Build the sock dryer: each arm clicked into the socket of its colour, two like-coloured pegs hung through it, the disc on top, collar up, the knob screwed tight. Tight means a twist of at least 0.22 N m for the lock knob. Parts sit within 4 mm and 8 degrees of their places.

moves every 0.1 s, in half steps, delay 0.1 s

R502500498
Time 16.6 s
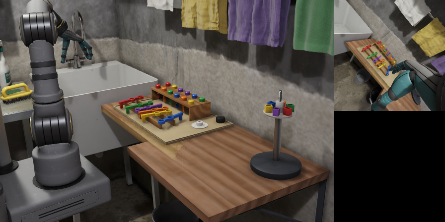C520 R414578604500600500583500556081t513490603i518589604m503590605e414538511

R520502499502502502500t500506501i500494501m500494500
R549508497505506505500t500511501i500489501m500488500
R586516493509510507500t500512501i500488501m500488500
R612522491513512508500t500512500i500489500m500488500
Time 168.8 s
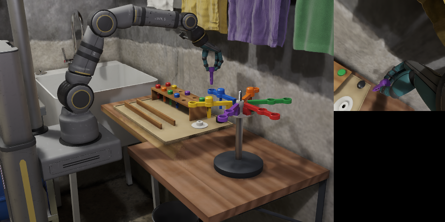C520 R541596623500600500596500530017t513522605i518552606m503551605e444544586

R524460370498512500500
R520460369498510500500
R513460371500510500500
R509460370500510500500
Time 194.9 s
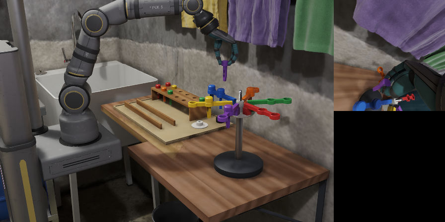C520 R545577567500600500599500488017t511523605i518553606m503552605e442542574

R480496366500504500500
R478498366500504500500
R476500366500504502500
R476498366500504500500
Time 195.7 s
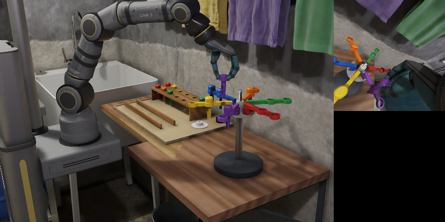C520 R537576520500600500599500483017t511523605i518553606m503552605e445544562

R486530425
R493528461500502500500
R498516484
hold
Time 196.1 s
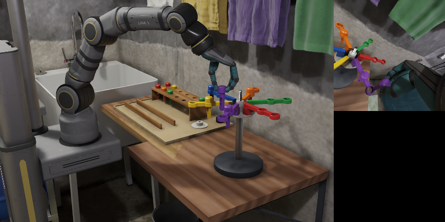C520 R535581507500600500598500482017t511523605i518553606m503552605e447547556

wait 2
Rt503522493m500495498
hold
R501500504
Rt503519494i499485495m501496499
Rt503516496i500487496m501497499
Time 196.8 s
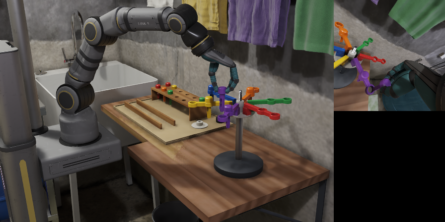C520 R535581507500600500598500482017t511523605i518553606m503552605e447547556

hold
hold
R500520502502500498500t502516495
R500544502504500497500
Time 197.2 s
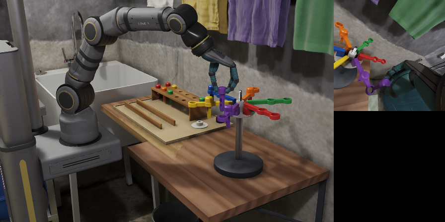C520 R535581507500600500598500482018t512522605i519553606m503552606e447547556

R500564502504500497500
R500572500
R500566500
R500554502
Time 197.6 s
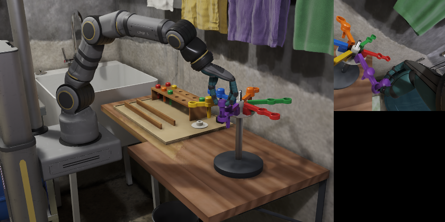C520 R535592507502600502598499482018t512523605i519553606m503552606e446546557

R500532502
hold
hold
hold
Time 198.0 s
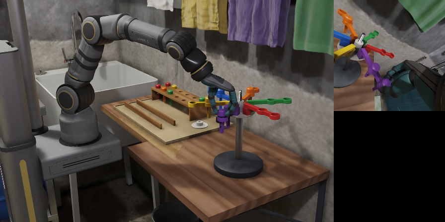C520 R535598507502600502598499482018t512523605i519553606m503552606e446546557

Rt502512497i498490497m500497499
Rt501504499i499497499m500499500
Rt500499500i500501500m500501500
Rt500499500i501501500m500501500
Rt500498500i501501500m500502500
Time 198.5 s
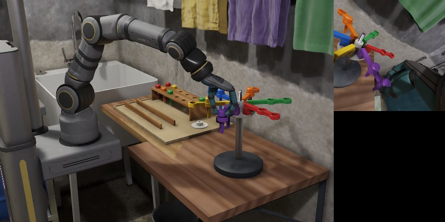C520 R535598507502600502598499482020t512522605i519555606m503553606e446546557

Rt500498500i500502500m500503500
Rt500495500i500506500m500507500
Rt501494500i499508499m500508500
Rt501497500i499505499
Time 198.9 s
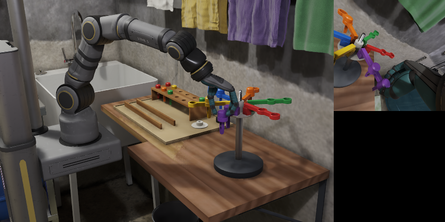C520 R534598507502600502598499482026t512519605i519558606m503557606e446546557

Rm500502499
Ri499500500
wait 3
R502494502
R501472506
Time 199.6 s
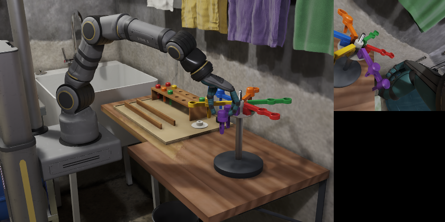C520 R534598507502600502598499482034t512516605i518562606m503562605e446546557

R502450516500498500500
R507454555500494500500
R511472596500490500500
R515490627500488502500
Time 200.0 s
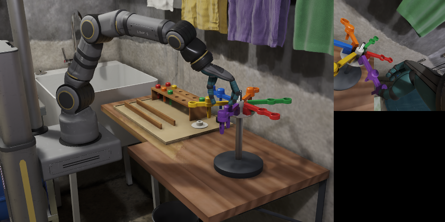C520 R535591513502600502599499484034t512516605i518562606m503562605e445545558

R516496637500488502500
R516500637500488500500
R516500637500488500500
R514500637500488500500
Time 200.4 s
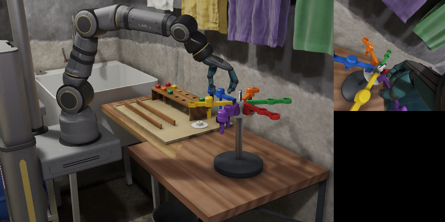C520 R538590537501600502600499491034t512516605i518562606m503562605e439541565

R514500637500488502500
R516500637500486500500
R516500637500486500500
R514500637500488500500
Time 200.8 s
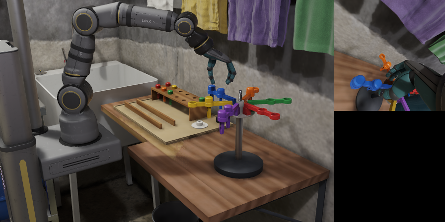C520 R540590561501600501600499499034t512516605i518562606m503562605e436540570

R510502637500488500500
R506504638500488500500
R502506637500486500500
R496510637500486500500
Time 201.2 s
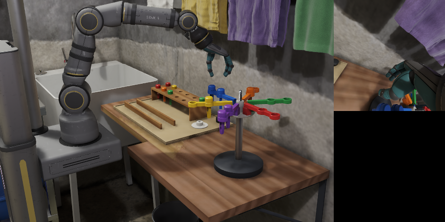C520 R541591586501600501600499506034t512516605i518562606m503562605e437540574

R490514636500486500500
R482516635502488500500
R476518634502488502500
R470520631500486502500
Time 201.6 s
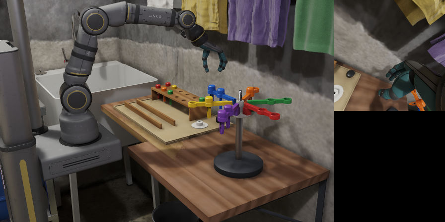C520 R539593610501600501599499514034t512516605i518562606m503562605e439541578

R464522630500486500500
R459526628500486500500
R453528625500488500500
R447532620500488500500
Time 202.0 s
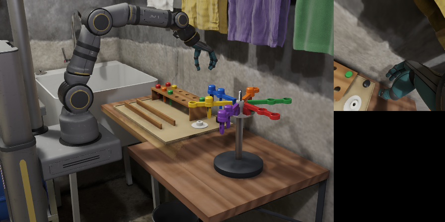C520 R533597633500600501597500522034t512516605i518562606m503562605e440542584

R442534619500488500500
R436536616500488500500
R434536614500488500500
R433538610500488500500
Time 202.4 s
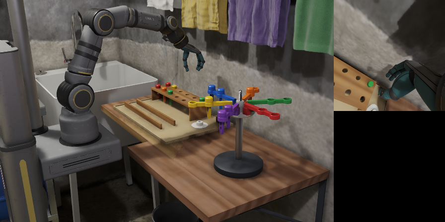C520 R522603654500600501596500529034t513516605i518562606m503562605e440544590

R431538608500488500500e505518539
R429540607500488500500
R427540609500488500500
R427538609500486500500
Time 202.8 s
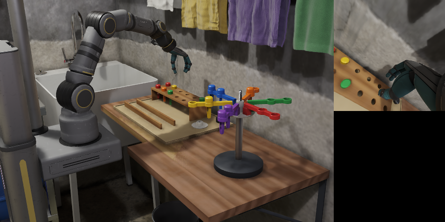C520 R509610674500600500593500536034t513516605i518562606m503562605e441547598

R429538609502488500500
R429538607502488500500
R429540607500488500500
R429542605500488500500
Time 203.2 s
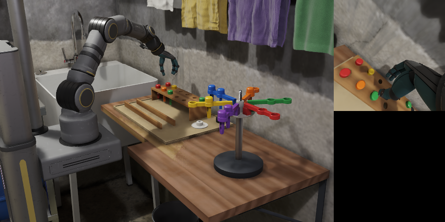C520 R496617693500600500590500543034t513516605i518562606m503562605e441553609

R434546598500488500500
R452556572
R472562543
R490546517502498500500
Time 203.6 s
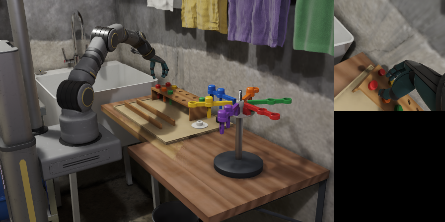C520 R486626709500600499587501549034t513516605i518562606m503562605e439564620

R497522506
hold
hold
hold
hold
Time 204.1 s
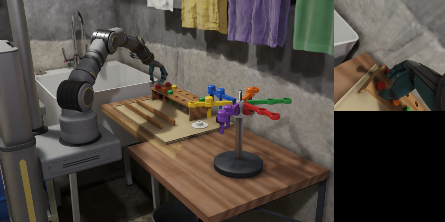C520 R485631711500600500587500549034t513516605i518562606m503562605e439567623

hold
R503498496
R503498494
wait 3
R500510498
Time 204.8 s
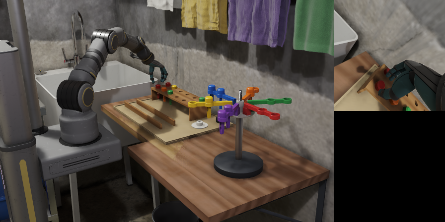C520 R485631710500600500587500549034t513516605i518562606m503562605e439566622

R500522498
R500532498
R502532498
R502522498
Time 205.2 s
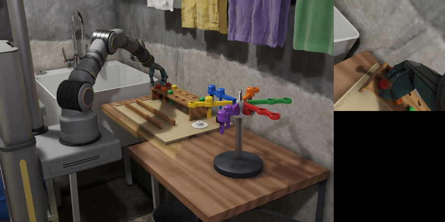C520 R485635710500600500587500549034t513516605i518562606m503562605e439567623

R502510498
hold
hold
Rt500504500i500496500m500498501
Rt500506500i500494500m500496501
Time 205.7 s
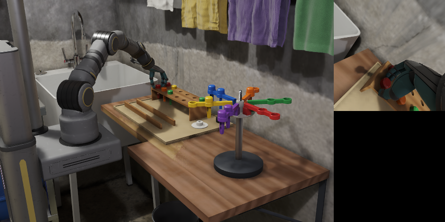C520 R485637710500600500587500549034t513516605i518562606m503562605e439568624

Rt500506500i500494500m500495500
Rt500505500i500494500m500494500
Rt500505500i500494500m500494500
Rt500500499i500499500m500494500
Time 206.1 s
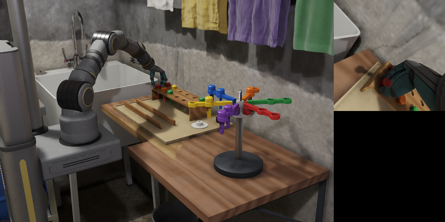C520 R485637710500600500587500549022t513522605i518556606m503556606e439568624

Rm500494499
Rt501507499i500494499m500498499
Rt501516496i500489497m500498498
Rt501519495i499488496m500497498
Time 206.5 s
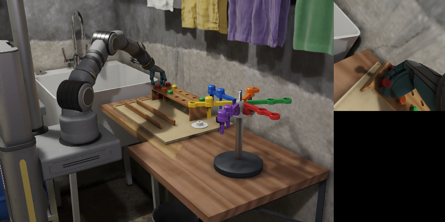C520 R485637710500600500587500549019t513521605i518554606m503553606e439568624

R500494498t501517495m501496498
R500474498m501495498
R500448498t503517495
R502422498
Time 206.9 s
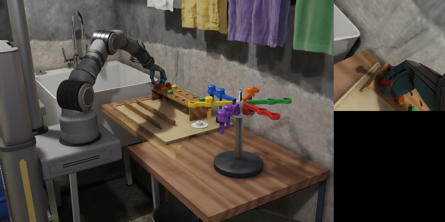C520 R485635710500600500587500549018t512523604i517553606m504553605e439568623

R503410494t503518495i500488496
R512412473500502500500
R521426446500504500500
R533444418500506500500t503519494i499487496
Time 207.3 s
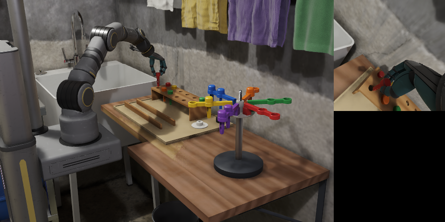C520 R486620708500600500587500549018t512523604i519553606m504553605e439563620

R540458398500508500500m500494498
R544468387500510500500i498487495
R546472385498510500500t503521493i498485495
R546472387498510502500t503522493
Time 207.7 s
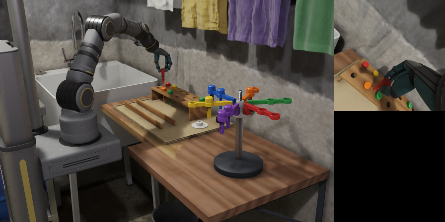C520 R493613691500600501590499544017t512523604i518553606m503553605e438552608

R543474391500510502500
R537476402500510502500i499485494
R531480421500508500500
R519488452
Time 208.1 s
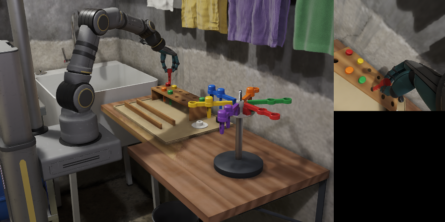C520 R500608672500600501592500539017t512524605i518553606m503553605e435544596

R509494477
hold
hold
hold
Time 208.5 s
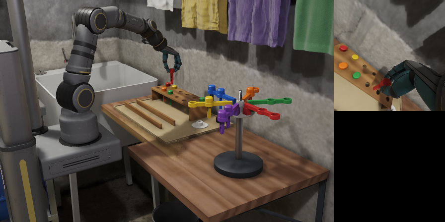C520 R502607668500600500593500538017t512524605i518553606m503553605e434543593

hold
hold
R502500500
R502500502
hold
R500500500
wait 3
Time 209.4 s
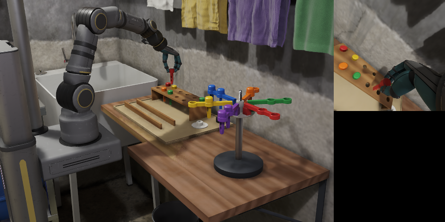C520 R501607668500600500593500538017t512524605i518553606m503553605e434543593

B500496500
B500483499
B501468498
B501456498
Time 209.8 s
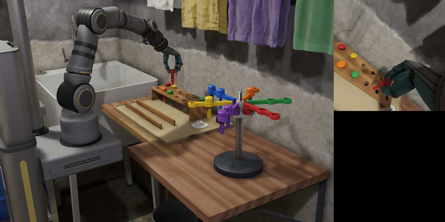C520 R503608665500600500593500538017t512524605i518553606m503553605e436543591

B501452498
B501457498
B501469499
B500485499
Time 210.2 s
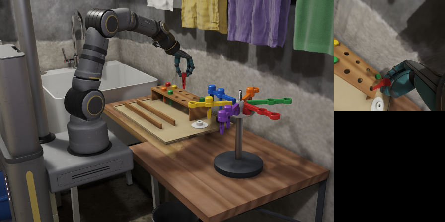C520 R515607647500600500593500537017t512524605i518553606m503553605e446543574

Rt504521493m500493497
hold
hold
hold
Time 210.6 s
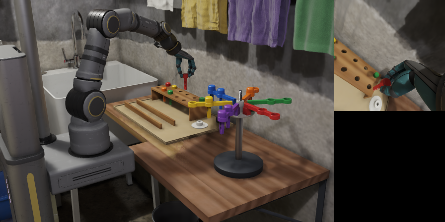C520 R515607646500600500593500537017t513524605i518553606m503552605e448543571

hold
hold
R515488478500502500500
R528476453500504500500
R547460424500506500500
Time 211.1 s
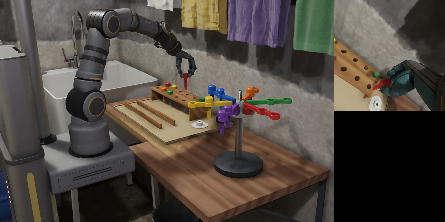C520 R516607645500600500593500537017t513524605i518553606m503552605e447543570

R557452407500508500500
R562448397500510500500
R565446394500510500500
R563446391500510500500
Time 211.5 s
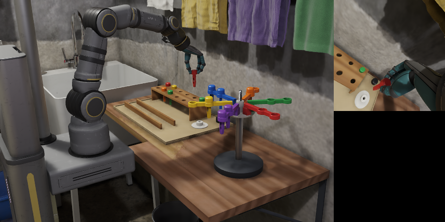C520 R525599630500600500595500532017t513524605i518553606m503552605e446541564

R563448391500510500500
R561450389500510500500
R559452389498510500500
R558456385498510500500
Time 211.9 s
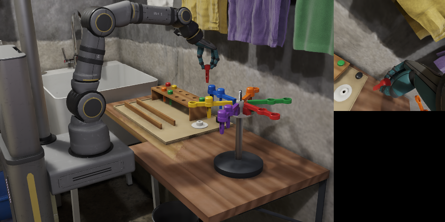C520 R536590611500600501596500526017t513524605i518553606m503552605e445540559

R556458384500512500500
R555462380500512500500
R551466380500512500500
R547472377500510500500
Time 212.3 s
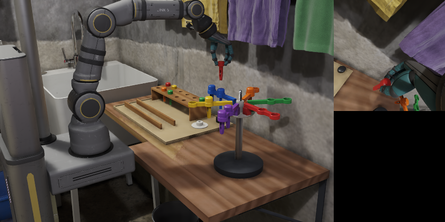C520 R546582590500600500598500520017t513524605i518553606m503552605e447540557

R545476375500510500500t502521493i499484494m501495498
R541480372498510500500
R537484372498510500500
R534490369500512500500
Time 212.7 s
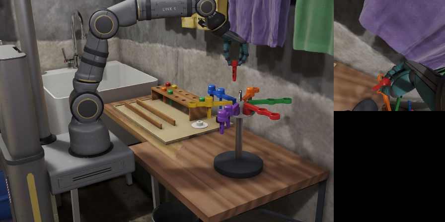C520 R554578568500600500599500514017t513524605i519553606m503553605e451541554

R530494369500512500500
R526498368500512500500
R526500368498510500500
R526500368498510500500
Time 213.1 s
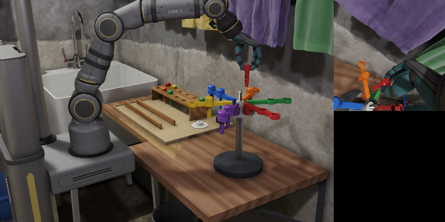C520 R560577545500600500600500507017t513524605i519553606m504553605e457543550

R525504374500510500500
R520518398500508500500
R514532427500506500500
R507528461
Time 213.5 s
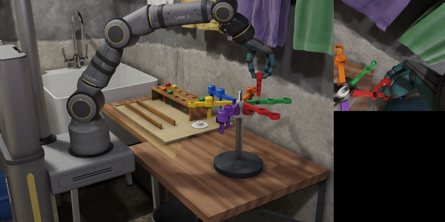C520 R564578523500600500600500501017t513524605i519553606m504553605e465548544

hold
hold
hold
hold
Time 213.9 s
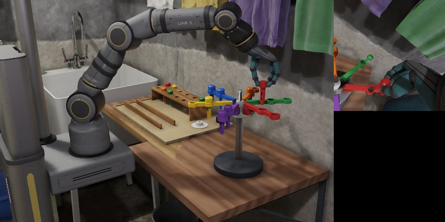C520 R565581518500600500600500500017t513524605i519553606m504553605e467549542

hold
hold
R500500502
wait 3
R502524502
R502548502502500498500
R502568502
